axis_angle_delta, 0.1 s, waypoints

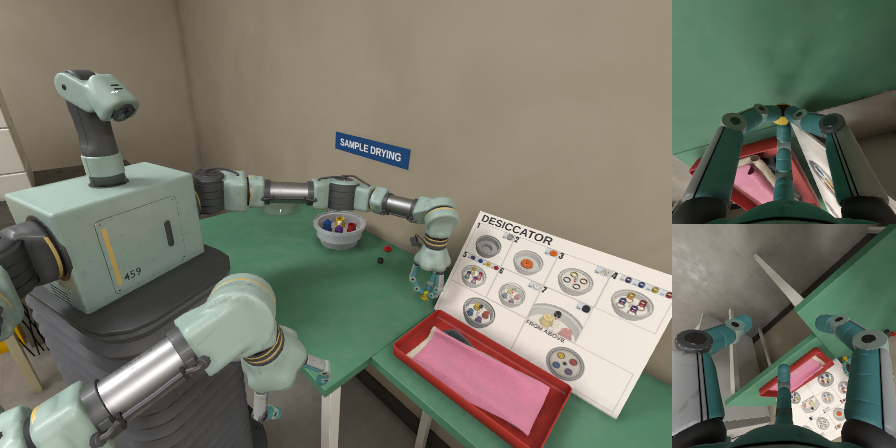R 489 -30 136, -1 39 -92, -1 92 39, 80, tips 0 -48 147, 41 24 147, -42 24 147. L 599 462 45, 0 0 -100, 18 98 0, 9, tips 0 10 146, 11 -6 146, -13 -8 146. Base. Camera 725 -332 616, -42 79 -44, 87 48 3

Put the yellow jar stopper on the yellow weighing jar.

right position: 0.0 0.0 0.0; gripper: 8.1; thumb: 0.0 0.0 0.0; index: 0.0 0.0 0.0; middle: 0.0 0.0 0.0
left position: 0.0 0.0 2.2; rotation: -0.46 0.50 -0.73 0.7; gripper: 0.0; thumb: 0.0 -0.5 -0.2; index: -0.7 0.4 -0.4; middle: 0.7 0.4 -0.3
base: 0.0 0.0 -0.1
